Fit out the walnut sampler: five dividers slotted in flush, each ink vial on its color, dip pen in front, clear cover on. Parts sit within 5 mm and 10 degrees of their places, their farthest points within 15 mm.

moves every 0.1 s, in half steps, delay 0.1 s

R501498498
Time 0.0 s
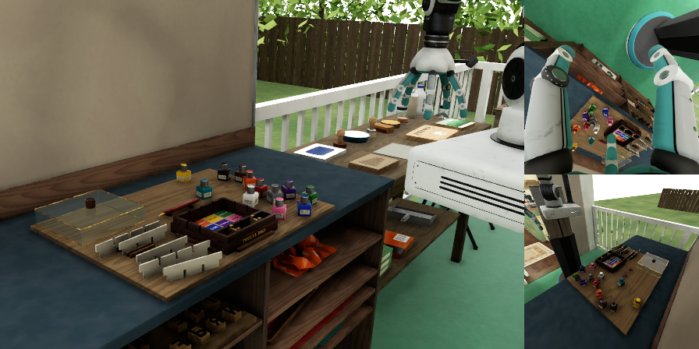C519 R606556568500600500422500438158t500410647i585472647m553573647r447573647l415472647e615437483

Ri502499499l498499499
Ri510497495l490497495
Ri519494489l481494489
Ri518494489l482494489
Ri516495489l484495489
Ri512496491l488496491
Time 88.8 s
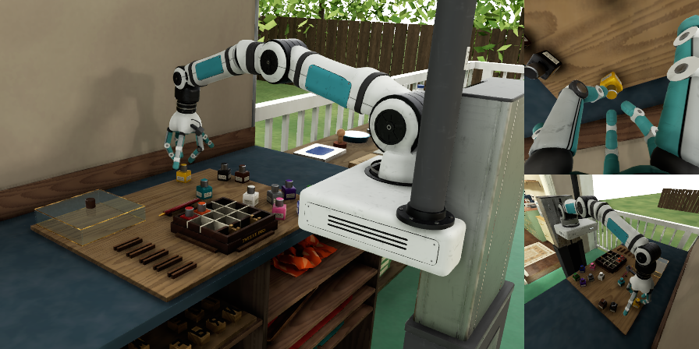C519 R443614633493599508407490536032t500476647i613463629m514519647r486520647l387463629e515529554

R501498499
hold
hold
R501504499
R501512499
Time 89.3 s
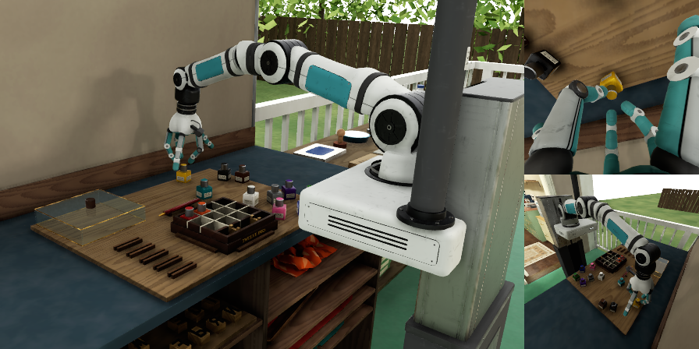C519 R443614633492599508407490537032t500476647i613463629m514519647r486520647l387463629e515529554

R501520499
R501524499
R501522499
R503516500
R504510499
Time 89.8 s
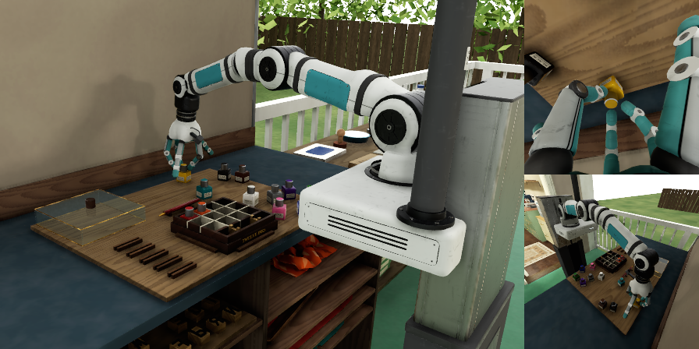C519 R442620633492599508407490537032t500476647i613463629m514519647r486520647l387463629e515533555

hold
hold
Rt500501500m499498500r501499500
Rt500504500m497496500r503496500
Rt500505500m496495500
Rt500505500m496495499r504495499
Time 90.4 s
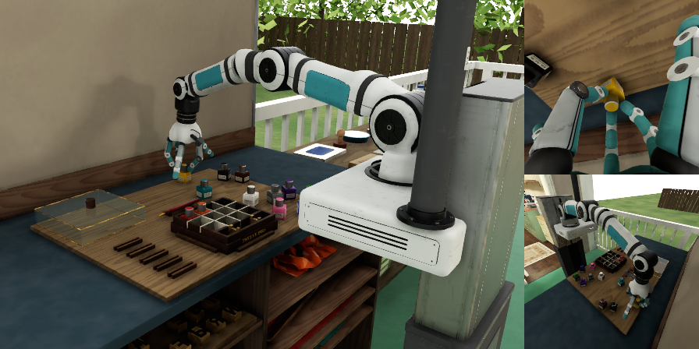C519 R443621633492599508407490537028t500478647i613463629m513517647r487518647l387463629e514533555

Rt500505500m496495499r504495499
Rt500505500m496495500r503496500
Rt500500499m500499500r501498500
Rt500503498i499500501m498497498r502498498
Rt500507496i495502505m496495495r504495496l504501503
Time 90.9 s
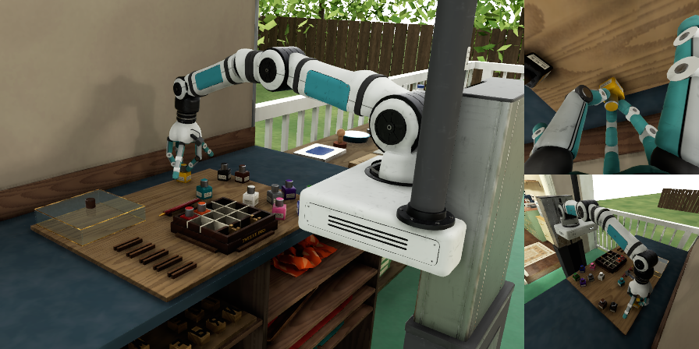C519 R443621633492599508407490537020t500482647i613463629m510514648r490514647l387463629e514533555

Ri494502505r503496497l507502506
R503496497i494502505m496495497
R501484499i494502505l506502505
R503468497i494502505l506502505
R506444486i494502505l506502505
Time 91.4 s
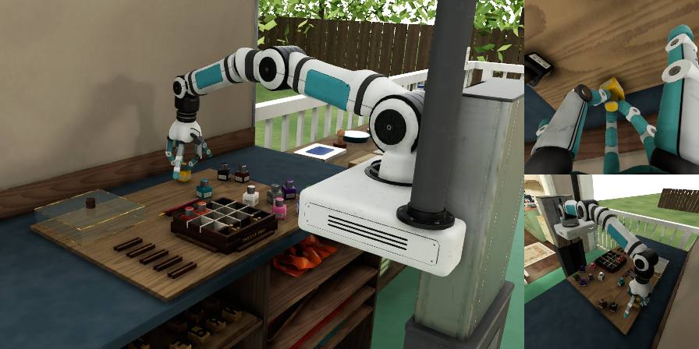C519 R443619633492599508407490537018t500483646i605466636m510514647r490513646l395466636e515533555

R513424472500502500500i494502504l506502504
R519432453500504500500
R527456435500506500500
R532474422500508500500i496501502l504501502
R539486411499508499500i495502503m497494497r504496498l505502503
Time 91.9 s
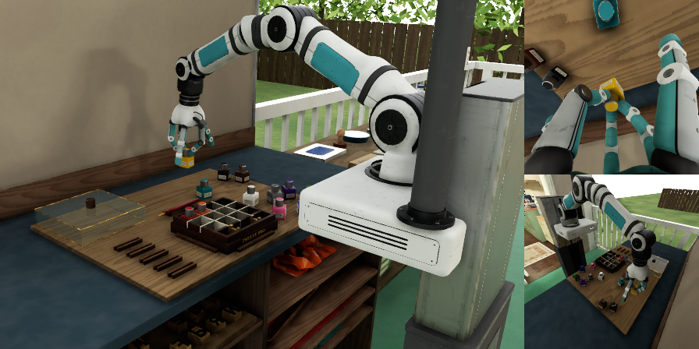C519 R447605621492599509409489540018t500483646i598468641m510514647r490513646l402468641e518510548

R542496403499508499500
R542498400499508499500i496501502l504501502
R543498399499508499500
R542498397499510499500
R542498400499510501500i498501501m496495497r503496497l502501501
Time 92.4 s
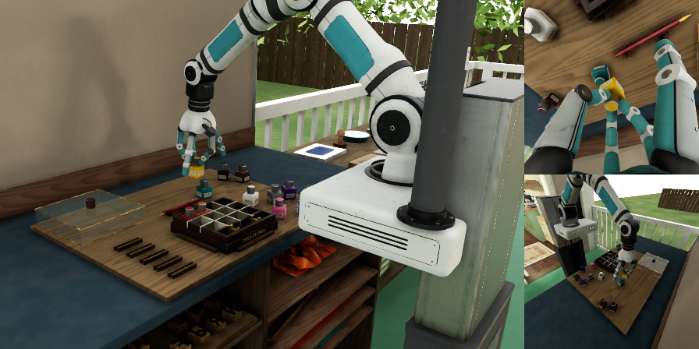C519 R458604594493599510413490547018t500483647i592470644m510513647r491513647l408470644e526488533

R542498400499508501500
R542498400499508499500
R540498402499508499500i498501501l502501501
R539502409499508499500
R533510427499508499500
